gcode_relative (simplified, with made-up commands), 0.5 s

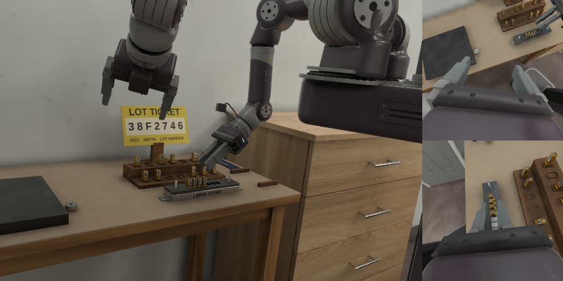R 434 -48 870, 31 69 -66, 91 -41 0, 22. L 393 297 1056, 53 -43 -73, -76 -62 -19, 94. Base. Camera -80 825 1147, 49 -85 -21, -85 -52 10

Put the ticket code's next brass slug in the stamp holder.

T1 G91 G1 X95.4 Y20.8 Z11.2
T2 G91 G1 X0.4 Y0.2 Z-0.2
